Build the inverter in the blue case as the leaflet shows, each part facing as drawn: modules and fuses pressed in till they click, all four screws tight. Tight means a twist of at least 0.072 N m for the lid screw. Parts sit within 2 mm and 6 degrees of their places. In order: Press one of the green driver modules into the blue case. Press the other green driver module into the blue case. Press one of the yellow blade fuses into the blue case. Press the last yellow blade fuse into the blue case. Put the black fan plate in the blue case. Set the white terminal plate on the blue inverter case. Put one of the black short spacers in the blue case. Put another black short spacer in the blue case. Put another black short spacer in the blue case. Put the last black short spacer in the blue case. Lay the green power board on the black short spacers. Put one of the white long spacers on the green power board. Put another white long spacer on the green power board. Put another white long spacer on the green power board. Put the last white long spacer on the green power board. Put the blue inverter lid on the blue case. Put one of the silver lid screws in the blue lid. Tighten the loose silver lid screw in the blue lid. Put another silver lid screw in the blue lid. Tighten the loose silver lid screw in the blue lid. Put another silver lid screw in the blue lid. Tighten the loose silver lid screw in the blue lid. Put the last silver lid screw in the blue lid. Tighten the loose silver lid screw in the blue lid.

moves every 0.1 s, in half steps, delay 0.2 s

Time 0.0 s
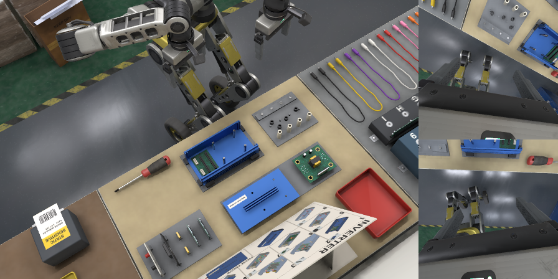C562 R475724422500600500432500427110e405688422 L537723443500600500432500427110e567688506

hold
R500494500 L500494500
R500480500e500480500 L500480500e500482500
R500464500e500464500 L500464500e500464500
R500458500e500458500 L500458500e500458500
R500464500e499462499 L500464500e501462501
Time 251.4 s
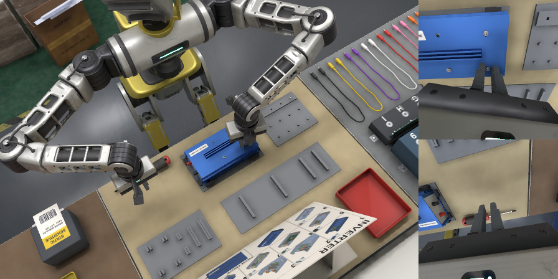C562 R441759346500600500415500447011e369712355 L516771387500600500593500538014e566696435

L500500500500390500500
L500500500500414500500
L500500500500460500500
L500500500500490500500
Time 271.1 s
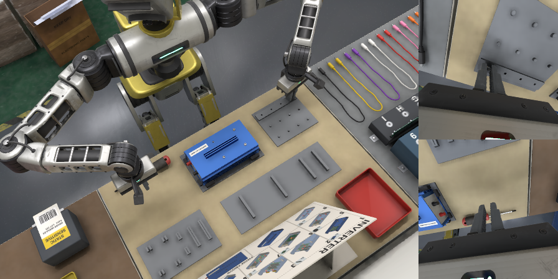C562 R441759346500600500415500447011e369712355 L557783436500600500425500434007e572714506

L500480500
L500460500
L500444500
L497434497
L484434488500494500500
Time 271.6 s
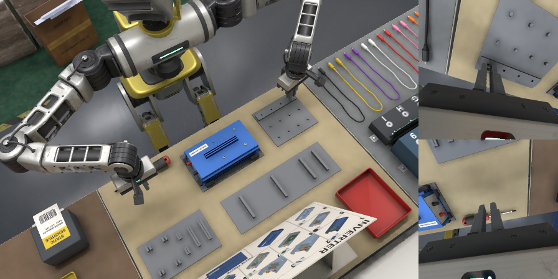C562 R441759346500600500415500447011e369712355 L557778436500600500425500434008e571714506

L466442477500486500500
L444466462500476500500
L426490445501470501500e530458405
L418500439501466501500e527450387
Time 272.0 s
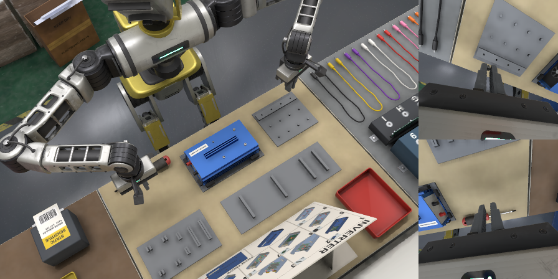C562 R441759346500600500415500447011e369712355 L553765434500600500429500430008e573712503

L418500439500464500500
L415502442499464501500
L417500440499464501500
L415500439499464501500
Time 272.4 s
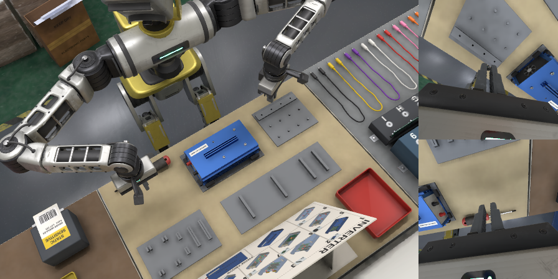C562 R441759346500600500415500447011e369712355 L536763421501600501448501415008e578703479

L415500439499464501500
L417500438499464501500e459476386
L417500438499464501500e448478391
L418500439499464501500e444486402
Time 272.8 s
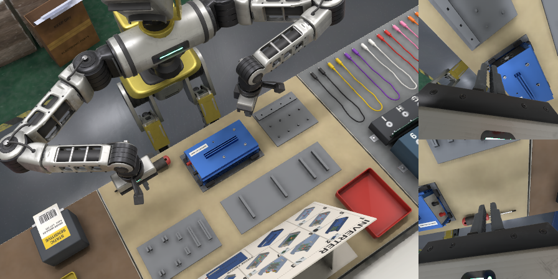C562 R441759346500600500415500447011e369712355 L518763409501600500473501404008e574697451

L421502442499466501500e439490412
L430502450499470501500
L444504459499476501500
L466510474499484501500
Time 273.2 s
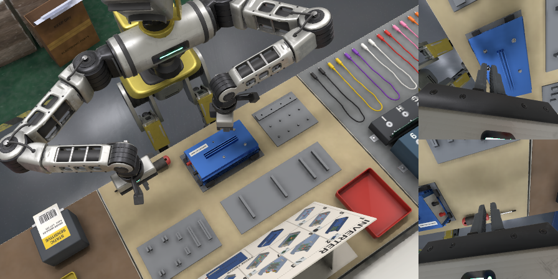C562 R441759346500600500415500447011e369712355 L500763396501600500499500400008e561693429

L484516488499486501500
L494512497499458501500
L499504499500424500500
L501500499500408500500
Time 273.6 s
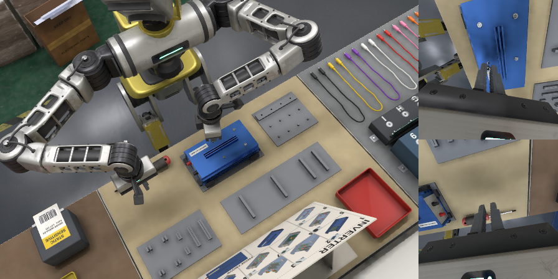C562 R441759346500600500415500447011e369712355 L491765390500600500514500401008e554694421

L501500499500406500500
L500500500501406501500e494482503
L500500500501406501500
L500500500500404500500
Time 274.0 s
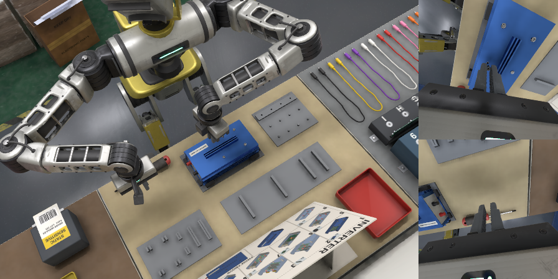C562 R441759346500600500415500447011e369712355 L491766389500600500564500423008e553693421

L500500500500404500500
L500500500501406499500
L500500500501406499500
L500500500500404500500
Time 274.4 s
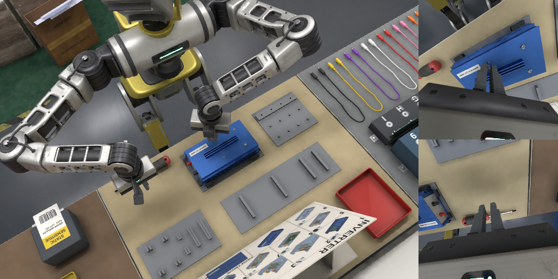C562 R441759346500600500415500447011e369712355 L491766389500600500600500493008e552689421

L500500500500404500500e491478502
L500500500500406500500
L500500500500412500500
L499500501500444500500
